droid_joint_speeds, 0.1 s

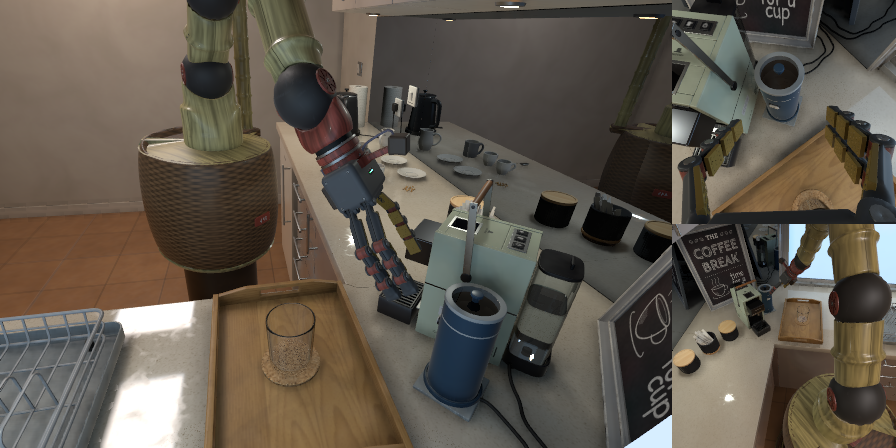R joints 30 35 5 99 65 26 81, 725 -267 218, 58 13 -80, 21 -98 0, 108. Torso joints 370. Camera 856 -714 520, -44 77 -47, 85 52 5

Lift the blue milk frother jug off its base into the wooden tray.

[-0.01, 0.05, 0.01, -0.11, 0.03, 0.10, -0.10, 0.18, 0.000]
